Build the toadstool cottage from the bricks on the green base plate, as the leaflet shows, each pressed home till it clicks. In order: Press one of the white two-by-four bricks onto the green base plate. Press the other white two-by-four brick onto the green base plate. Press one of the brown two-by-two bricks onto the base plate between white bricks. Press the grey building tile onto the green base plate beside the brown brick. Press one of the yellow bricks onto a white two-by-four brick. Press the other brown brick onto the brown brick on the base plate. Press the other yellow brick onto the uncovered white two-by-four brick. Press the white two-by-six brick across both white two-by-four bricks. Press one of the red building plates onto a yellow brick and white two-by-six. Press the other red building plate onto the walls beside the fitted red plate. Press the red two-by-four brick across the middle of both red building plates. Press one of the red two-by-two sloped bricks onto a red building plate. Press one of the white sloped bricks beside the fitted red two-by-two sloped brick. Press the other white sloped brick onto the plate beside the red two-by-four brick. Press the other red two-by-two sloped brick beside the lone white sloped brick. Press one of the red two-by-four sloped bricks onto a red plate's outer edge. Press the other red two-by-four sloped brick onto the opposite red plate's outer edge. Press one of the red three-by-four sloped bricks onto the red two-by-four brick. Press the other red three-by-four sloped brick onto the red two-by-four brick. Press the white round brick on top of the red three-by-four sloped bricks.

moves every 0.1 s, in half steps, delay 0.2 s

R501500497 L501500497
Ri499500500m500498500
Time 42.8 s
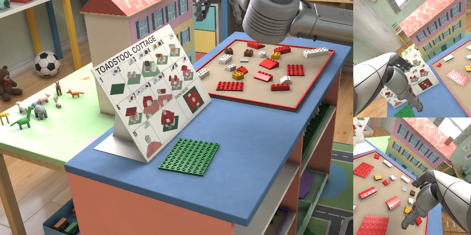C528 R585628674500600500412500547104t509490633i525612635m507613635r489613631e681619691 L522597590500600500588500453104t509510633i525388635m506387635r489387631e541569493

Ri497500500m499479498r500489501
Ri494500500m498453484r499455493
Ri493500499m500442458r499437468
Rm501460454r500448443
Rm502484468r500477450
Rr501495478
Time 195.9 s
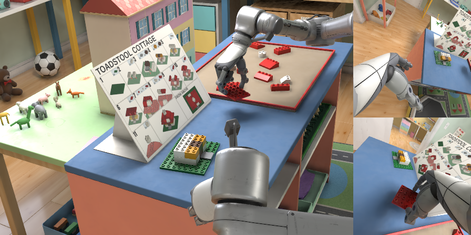C528 R529657583507599491418501443034t514515626i516583625m507547574r489545565e615636651 L512633423549557566584450480104t509510633i525388635m506387635r489387631e591608365

R436500374496466501500
R434500374496466501500
R432500375496468499500
R429502378496468499500
R429504383496470501500e394498380
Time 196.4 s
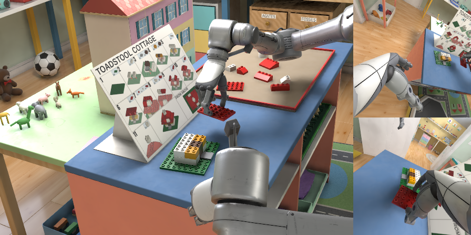C528 R513657551511599492439501421034t514515626i516583625m507547574r489545565e581640633 L512633423549557566584450480104t509510633i525388635m506387635r489387631e591608365

R435504395498474501500
R445506411498480501500
R458508432498486501500
R471510451497490503500t500506499
R484514472t500506499
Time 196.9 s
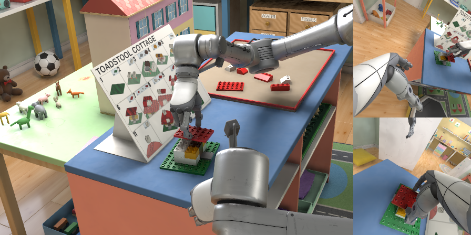C528 R496657523515599494460501408034t514515626i516583625m507547574r489545565e557638607 L512633423549557566584450480104t509510633i525388635m506387635r489387631e591608364

R494514489499498503500t500506499
R499512498t500506499
Rt500506499
R503504501t500506499
Rt500506499i501494498
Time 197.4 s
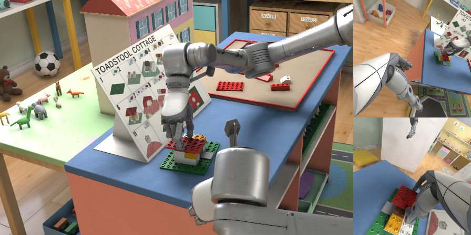C528 R491660516515599494465500406034t514515626i516584625m507547574r489545565e553638599 L512633423549557566584450480104t509510633i525388635m506387635r489387631e591608364

Rt500506499
Rt500506499
Rt500506500
Rt500506500
R503498501t500507499
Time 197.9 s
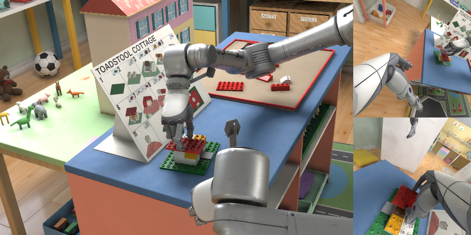C528 R491660515515599494465499406034t514515626i517584625m507547574r489545565e553638599 L512633423549557566584450480104t509510633i525388635m506387635r489387631e591608364

Rt500507499
Rt500507499
Rt500507499
Rt500507499
Rt500507499
R501502502503500497500t500507499
R501502502509500495500t500507499
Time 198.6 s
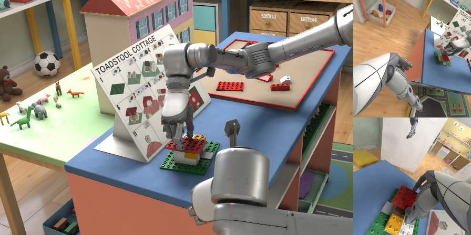C528 R491660515515599494465499406034t513515626i517583625m507547574r489545565e553638599 L512633423549557566584450480104t509510633i525388635m506387635r489387631e591608364

R500502500509500495500t500507499
R501504502t500507499
Rt500507499
R503504503t500507499
Rt500507499
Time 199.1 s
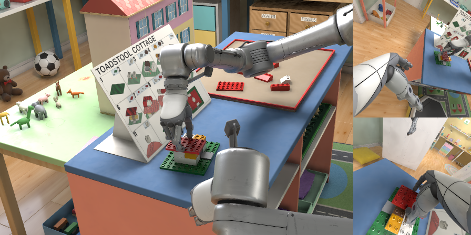C528 R491661515518598499465505407034t513515626i517583625m507547574r489545565e551636598 L512633423549557566584450480104t509510633i525388635m506387635r489387631e591608364

R503504501t500507499
Rt500507499
Rt500507499
Rt500507499
Rt500507499
Rt500507499
R503502501t500507499
R503504501t500507499
R503506501t500507499
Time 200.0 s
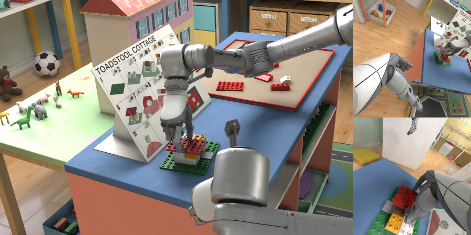C528 R491661516518598499465505407034t513515626i517583625m507547574r489545565e552636598 L512633423549557566584450480104t509510633i525388635m506387635r489387631e591608364

R501508502t500507499
R501508502t500507499
R503512501t500507499
R503516503t500507499
R503520503t500507499
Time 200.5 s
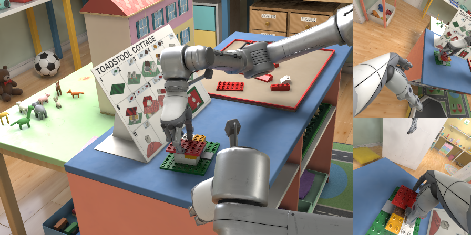C528 R491662515518598499465505407034t513515626i517583624m507547574r489545565e552637598 L512633423549557566584450480104t509510633i525388635m506387635r489387631e591608364

R503524503t500508499
R503528503t500509499i501493499m500501499r500500499
R503532503t501511500i501492499m500501498r500501498
R503536503t501512500i501491499m500501497r500501498
R503538503t501513500i501491499m500500497r500501498
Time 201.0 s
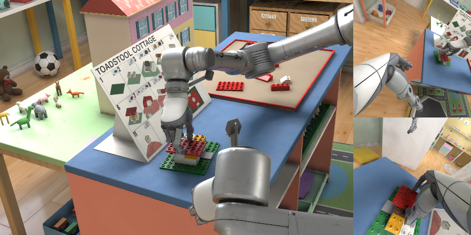C528 R491663515517599498464505407036t513513624i517583623m507548573r489545565e552637597 L512633423549557566584450480104t509510633i525388635m506387635r489387631e591608365

Rt501514500i501490499r500501498
Rt501515500m500500498r500501498
Rt501515500
Rt501515500
Rt501514500
R504522505t500507501i500495500
R504508505t500501500i500500501
R504500505t500499501
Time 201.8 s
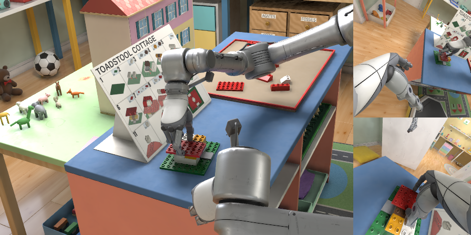C528 R491664515517599499464505407037t513512624i517582623m507548569r489547561e552638597 L512633423549557566584450480104t509510633i525388635m506387635r489387631e591608365

R504498505i500501501
R504498505i500502502
Rt500498502i500502502
R503498503t499495504i500506506m500500501r500500501
Rt498494506i500506508m500499506r500498505
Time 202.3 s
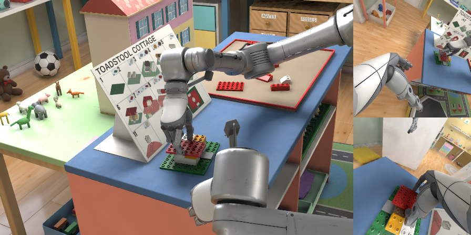C528 R491663515518598499465505407038t513512625i517584624m507548569r489547561e552637598 L512633423549557566584450480104t509510633i525388635m506387635r489387631e591608364

Rt499498504i499507507m500498508r500499506
Rt500498502i500502502m500499508r500499506
Rt500499501m500500505r500499505
Rt500501499i500499499m500501503r500498504
Rt500499500
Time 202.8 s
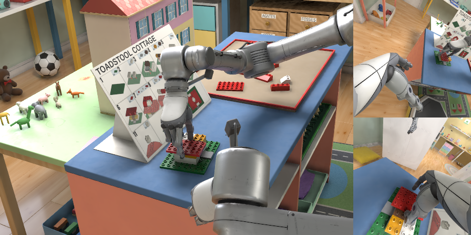C528 R491662515518598499465505407044t512509631i516592633m507546577r489545567e552637598 L512633423549557566584450480104t509510633i525388635m506387635r489387631e591608364

R501492502m500500501
R501470502
R510454518t500497503i500503503
R527456548i500504503
R545472582500498500500
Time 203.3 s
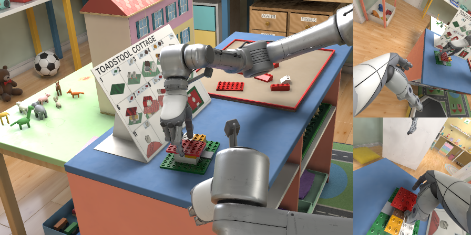C528 R491660516518598499465505407044t512509631i516591632m507547580r489543571e551635598 L512633423549557566584450480104t509510633i525388635m506387635r489387631e591608364

R557484607498496501500t500500501
R562494622499496503500
R564498628501496502500
R563500629501494502500
R559502630501494502500
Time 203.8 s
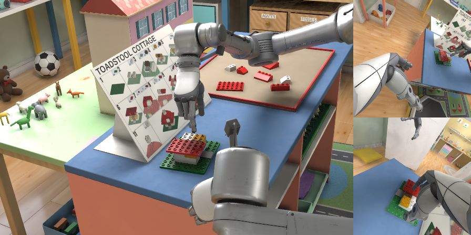C528 R502652536516599498466504406049t511506634i516595635m507547580r489543571e561634617 L512633423549557566584450480104t509510633i525388635m506387635r489387631e591608364

R557504631499494503500
R556504633499494503500
R552502634501494502500e584480562
R550502635501494502500
R545504635501494502500
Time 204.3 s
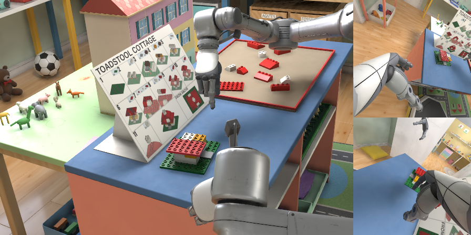C528 R516652569511599499470502404049t511506634i516595635m507547580r489543571e585631641 L512633423549557566584450480104t509510633i525388635m506387635r489387631e591608364

R542504638501494504500
R540506638499494504500
R539508639499494503500
R535514630501496502500
R530520612
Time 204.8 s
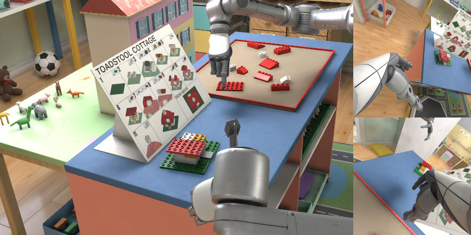C528 R527652603507600499475501403049t511506634i516595635m507547580r489543571e608624654 L512633423549557566584450480104t509510633i525388635m506387635r489387631e591608365

R523526587502498499500
R515530563500496500500
R508532537
R506528517
R504520507
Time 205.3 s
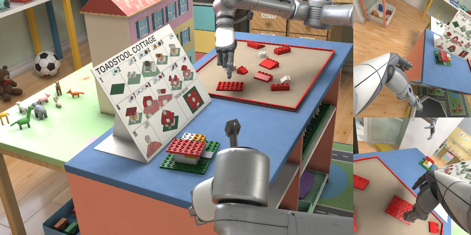C528 R534657629505600498478499402049t511506634i516595635m507547580r489543571e619621657 L512633423549557566584450480104t509510633i525388635m506387635r489387631e591608365

hold
R503506503
R503504501
hold
hold
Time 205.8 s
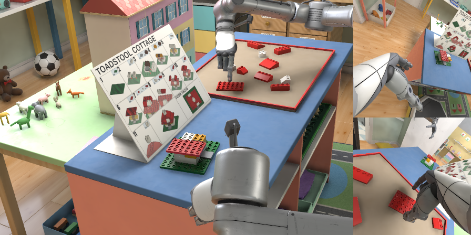C528 R534661631506600498479500402049t511506634i516595635m507547580r489543571e619623657 L512633423549557566584450480104t509510633i525388635m506387635r489387631e591608365

hold
hold
hold
R501504502
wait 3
R505528503501500502500
R505552503
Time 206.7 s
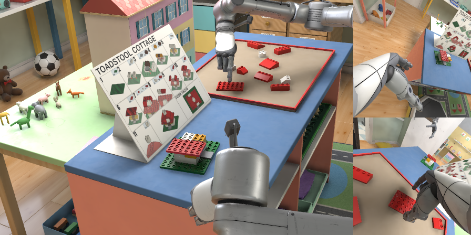C528 R534661631506600499479500402049t511506634i516595635m507547580r489543571e619623657 L512633423549557566584450480104t509510633i525388635m506387635r489387631e591608365

R503554501
R501538502
R503524501
R503516501t501503498i500497498
R503512501t502506495i500494495
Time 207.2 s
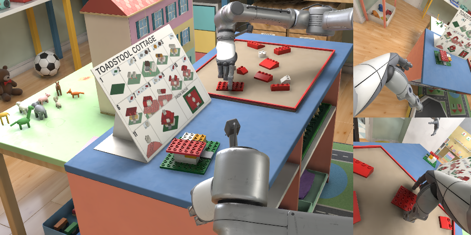C528 R534670631505600499479500402049t511506634i516595635m507547580r489543571e620628655 L512633423549557566584450480104t509510633i525388635m506387635r489387631e591608365

R501512502i500494495
R503512501t502505495i500495495
R503512501t502505495i500495495
R503510501t501505495i500494495
R501508502t500503501i500495501
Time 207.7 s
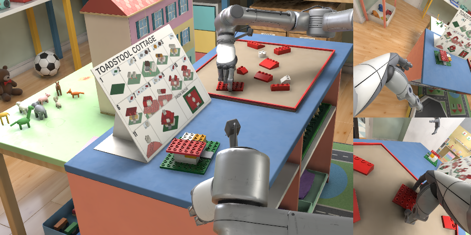C528 R534672631505600499479500402040t513512628i516589629m507547580r489543571e620629655 L512633423549557566584450480104t509510633i525388635m506387635r489387631e591608365

Rt500505502i501494502m500500498r500501498
Rt500505502m500500497r500500497
Rt500506501m500500496r500500497
Rt500506500m500500497r500500497
R503508503
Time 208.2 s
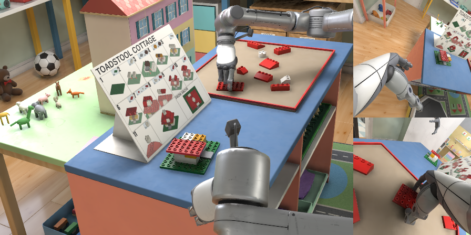C528 R534673631505600499479500402037t513514627i517587628m507547578r489544569e620629655 L512633423549557566584450480104t509510633i525388635m506387635r489387631e591608365

R503500503500500500500t500505500m500500498r500501498
R503490501
R503476501t499505500i500494500
R501464497t500504499i500495499
R500450481t500503499i500497499m500500499r500500499
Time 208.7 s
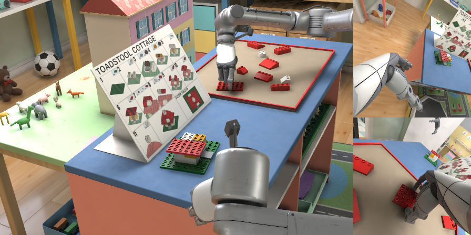C528 R534672631505600499478501402034t514516627i517585628m507547574r489544566e620629655 L512633423549557566584450480104t509510633i525388635m506387635r489387631e591608365

R499442458t499504499i500497499m500501498
R496452444500502500500t500497497i499504497m500500507r500499506
R498480463t500499495i499502496
Rt500500496i500501497m500500506
Ri501497499
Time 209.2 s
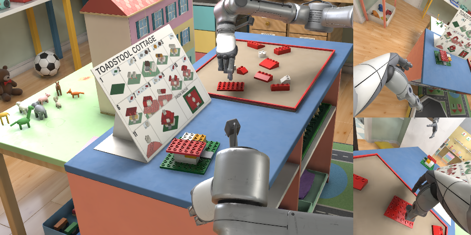C528 R533659623505600500478501402027t515521626i517580626m507547574r489544566e619624656 L512633423549557566584450480104t509510633i525388635m506387635r489387631e591608365

Rt501503500i501495500
Ri500495500
Rt500503500i500495500
Rt499497500i499504500
R503500501t499493502i499509502
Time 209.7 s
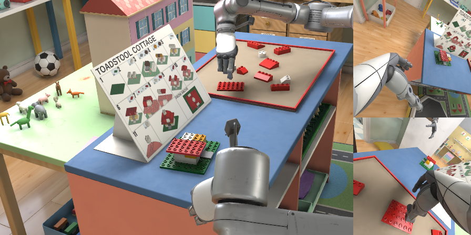C528 R533659621505600500478501403024t515522622i517577624m507547580r489544571e619624656 L512633423549557566584450480104t509510633i525388635m506387635r489387631e591608365

Rt498489506i499512506
R503500501t497490509i500508508
R503500503t497488509i500507508
R501498504t499494505
Rt499497502i500506503
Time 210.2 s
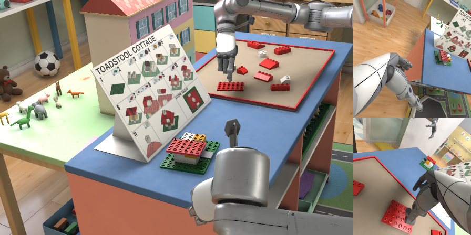C528 R533659621505600499478501403039t513512628i516588630m507547580r489544571e619624656 L512633423549557566584450480104t509510633i525388635m506387635r489387631e591608365

Rt500499500
R503502501t500501500
Rt500500501
Rt500500501
R503502503
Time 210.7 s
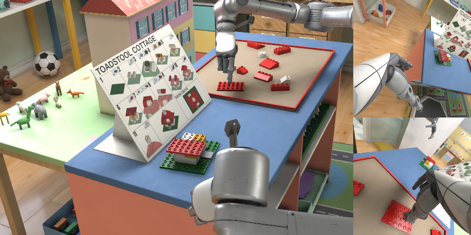C528 R533658621505600499478501403049t511506634i516596635m507547580r489544571e618623656 L512633423549557566584450480104t509510633i525388635m506387635r489387631e591608365

R503502509t500500499
R503502516500498500500
R506502525500496500500
R506504532500496500500
R507506533498496501500
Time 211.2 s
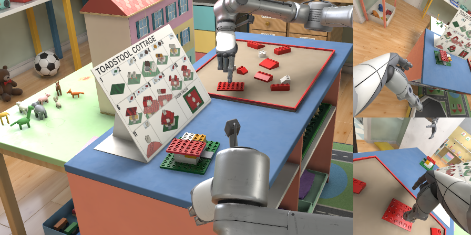C528 R533658623505600500478501402049t511506634i516596635m507547580r489544571e619623656 L512633423549557566584450480104t509510633i525388635m506387635r489387631e591608365

R506508530498496501500
R505512521
R504514511
R504512505
R503508501
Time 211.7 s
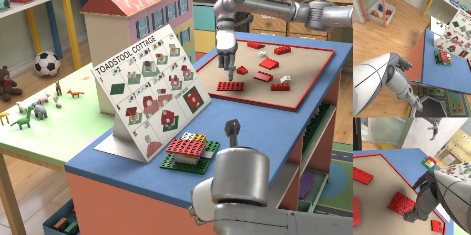C528 R534660630505600499481500402049t511506633i516596635m507547580r489544571e619623657 L512633423549557566584450480104t509510633i525388635m506387635r489387631e591608365

R501506502500498500500
hold
R503504501500500500500
hold
R503502501
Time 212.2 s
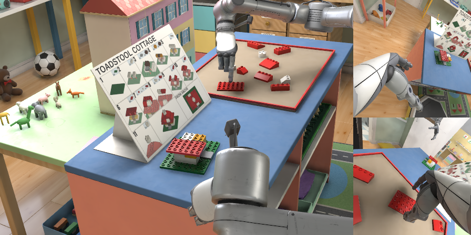C528 R534661630505600499482500402049t511506633i516596635m507547580r489544571e619624656 L512633423549557566584450480104t509510633i525388635m506387635r489387631e591608365

hold
R501508502
R503530503
R503550503
R503550503
R503538501
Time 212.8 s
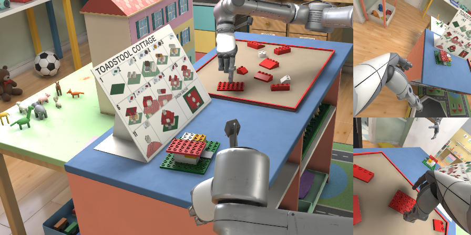C528 R534663630505600499482500402049t511506633i516596635m507547580r489544571e619625656 L512633423549557566584450480104t509510633i525388635m506387635r489387631e591608365

R503524501500500500500
R501514502t501503498i500498500
R501510502t501506495i500495497
R501512502
R501514504t501505495i500493495
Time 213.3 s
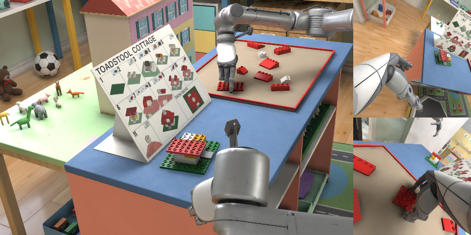C528 R535671630505600499482500402048t512507633i516596635m507547580r489544571e620629655 L512633423549557566584450480104t509510633i525388635m506387635r489387631e591608365

R501514504t501505495i500492495
Rt501505495i500492495
R503510503t501503496i500492495
Rt499501502i500495501
Rt499503503i501492502m500500498r500500498
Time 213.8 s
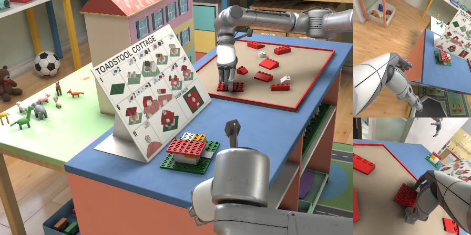C528 R534673630505600498482499402037t514516625i516590628m507547580r489544571e620630654 L512633423549557566584450480104t509510633i525388635m506387635r489387631e591608365

Rt500505503m500500496r500500497
Rt500506499i501492499r500500497
R503506503t500506499m500500497r500500497
R503500503
R503488503
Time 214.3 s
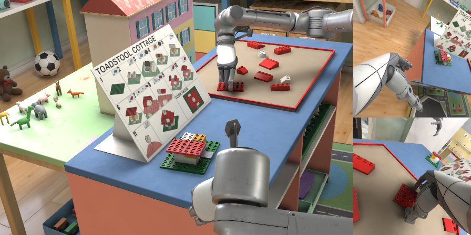C528 R534673630505600499482500402036t514516626i516588628m507547577r489544568e620630655 L512633423549557566584450480104t509510633i525388635m506387635r489387631e591608365

R503474503t500505499m500500498r500501499
R501462497t500504499i501495499r500501499
R497448480t500506499i501494499m500500498r500501498
R493442456499502498500t500507499i500493499m500500498r500501498
R487448418499504498500t500508499i500492499m500501498r500501498
